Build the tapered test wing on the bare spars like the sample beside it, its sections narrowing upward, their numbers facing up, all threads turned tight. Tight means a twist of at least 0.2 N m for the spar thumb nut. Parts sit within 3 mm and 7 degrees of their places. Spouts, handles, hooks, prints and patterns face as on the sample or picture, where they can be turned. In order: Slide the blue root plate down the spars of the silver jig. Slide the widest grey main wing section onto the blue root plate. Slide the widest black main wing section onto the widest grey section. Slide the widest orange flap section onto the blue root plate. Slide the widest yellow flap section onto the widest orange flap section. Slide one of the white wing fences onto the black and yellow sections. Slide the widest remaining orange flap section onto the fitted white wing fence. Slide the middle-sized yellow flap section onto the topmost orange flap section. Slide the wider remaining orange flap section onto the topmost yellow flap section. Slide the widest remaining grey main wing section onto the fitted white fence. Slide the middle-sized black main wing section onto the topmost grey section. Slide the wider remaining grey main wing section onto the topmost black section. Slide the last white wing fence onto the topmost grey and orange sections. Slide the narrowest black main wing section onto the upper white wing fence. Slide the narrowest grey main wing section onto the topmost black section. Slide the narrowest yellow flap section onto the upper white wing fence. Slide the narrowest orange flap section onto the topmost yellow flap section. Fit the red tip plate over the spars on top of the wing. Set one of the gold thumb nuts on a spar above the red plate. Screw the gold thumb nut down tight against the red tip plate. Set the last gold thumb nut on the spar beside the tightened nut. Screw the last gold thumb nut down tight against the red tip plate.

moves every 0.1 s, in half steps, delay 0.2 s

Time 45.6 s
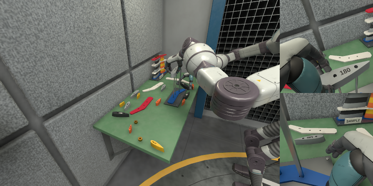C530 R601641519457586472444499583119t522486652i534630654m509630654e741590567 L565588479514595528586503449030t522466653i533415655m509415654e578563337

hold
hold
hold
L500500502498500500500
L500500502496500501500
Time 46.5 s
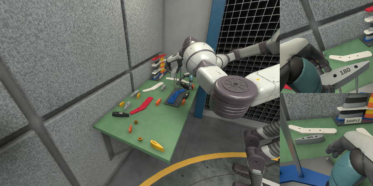C530 R601641519457586472444499583119t522486652i534630654m509630654e741590567 L565587479512596525586502449030t522466653i533415655m509415654e578562338

L500502502
L500506500
L500508500
hold
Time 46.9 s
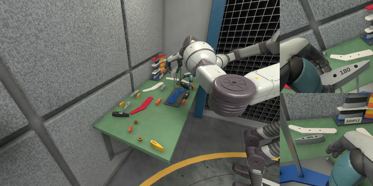C530 R601641519457586472444499583119t522486652i534630654m509630654e741590567 L565587479511597523586502449030t522466653i533415655m509415654e577562339

L500504502
L500500502
hold
hold
hold
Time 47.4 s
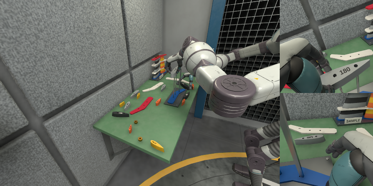C530 R601641519457586472444499583119t522486652i534630654m509630654e741590567 L565588479511597523586502449030t522466653i533415655m509415654e577562339

Lt503466488m500515495
hold
L502502501
L502498501495502503500
L502496501493502506500
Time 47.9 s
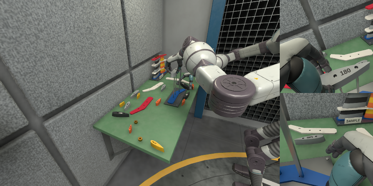C530 R601641520457586472444499583119t522486652i534630654m509630654e741590567 L565588480511597523586502449030t522466653i533415655m509415654e577562340

L505496503493500506500
L505500503495500503500
L500500502
L499502502
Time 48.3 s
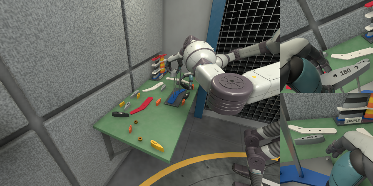C530 R601641520457586472444499583119t522486652i534630654m509630654e741590567 L566588480508598519585503448030t522466653i533415655m510415654e576561342

hold
L498502500
L498500499
L499500496498500500500
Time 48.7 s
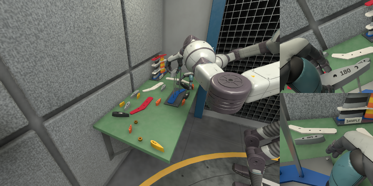C530 R601641519457586472444499583119t522486652i534630654m509630654e741590567 L565588480508598518585503448030t521466653i533415655m510415654e576561343

L501500496
hold
L501496498
L504496499
